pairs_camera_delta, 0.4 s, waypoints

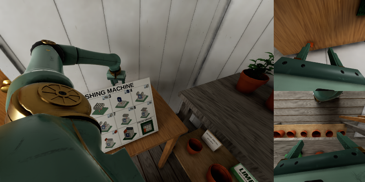R 418 291 170, 0 74 67, -57 -55 61, 110. L -126 -41 788, 2 60 80, -99 -7 8, 59. Base. Head 55 42. Camera 1348, 0 -74 -67

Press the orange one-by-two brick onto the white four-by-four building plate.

R: position x=+0 y=+0 z=+0 | L: position x=+43 y=+3 z=+52 rotation rx=+4.0 ry=+4.9 rz=+3.3 grip=-6 | base forward=+0 left=+0 turn_left=+0.0
